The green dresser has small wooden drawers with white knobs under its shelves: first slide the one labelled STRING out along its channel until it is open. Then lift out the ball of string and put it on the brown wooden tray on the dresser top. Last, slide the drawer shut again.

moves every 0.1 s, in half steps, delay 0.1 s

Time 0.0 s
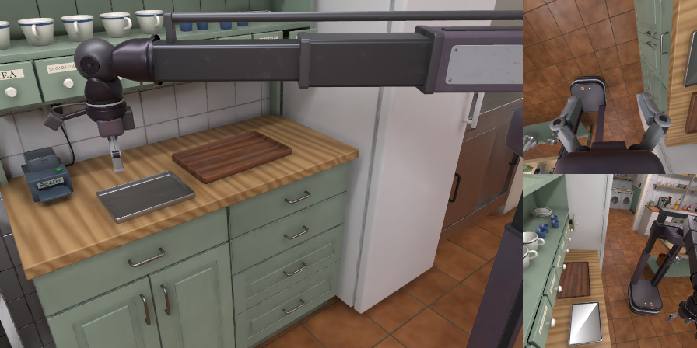C527 R428584426500600500462500592070e454535425

hold
R505500508500502500500
R515500523502504502500
R527500548504508502500
R541500571504512504500
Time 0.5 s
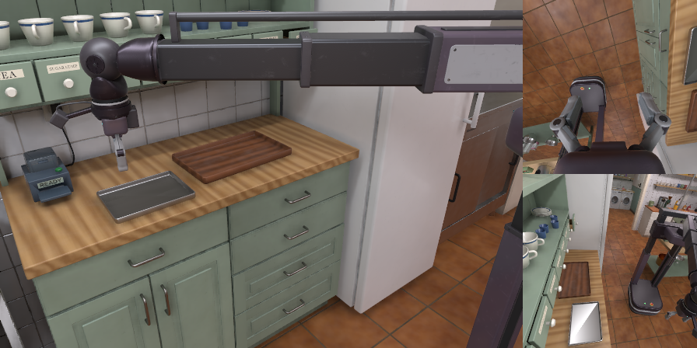C527 R431584430499600501464499593070e455535427

R550500588506516504500
R556498594508516505500
R556498594506516506500
R556498596506518506500
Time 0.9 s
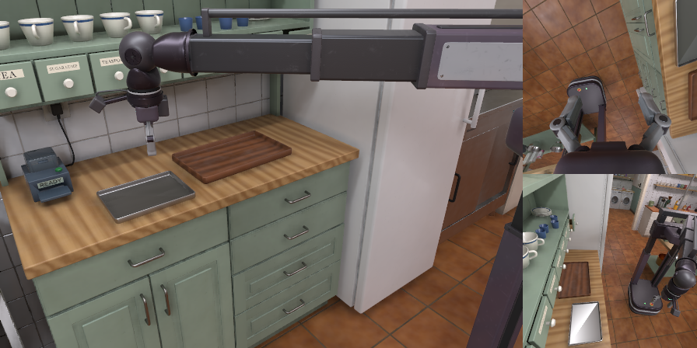C527 R442584449496600505475494597070e467535440

R556498596508518507500
R556498596508516507500
R556498596506516506500
R556498596506518506500
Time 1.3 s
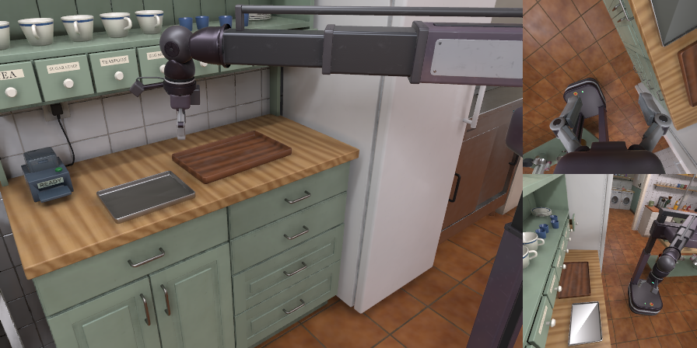C527 R454583470492599511488489599070e481535457

R556498596506518506500
R554498596506516506500
R556498594506516506500
R556496594506516506500
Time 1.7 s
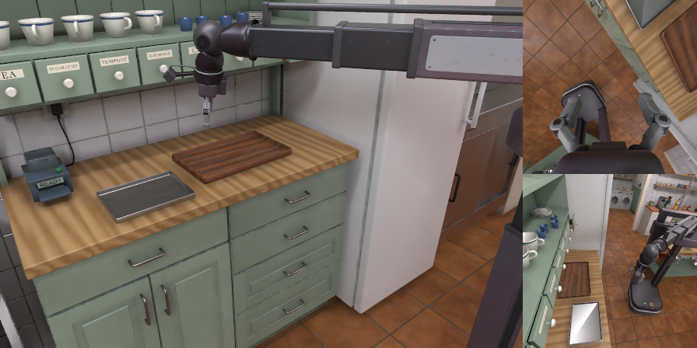C527 R466583491489598515501485599070e494535473

R556496596505518508500
R554496596505518508500
R556496596506516506500
R556496596503516508500
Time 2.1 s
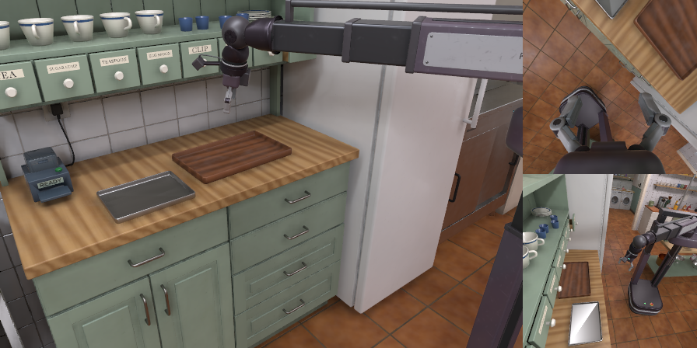C527 R479582513485597520515482597070e507535489

R556496594503516508500
R554496594505516508500
R554496594505516508500
R556496596503516508500
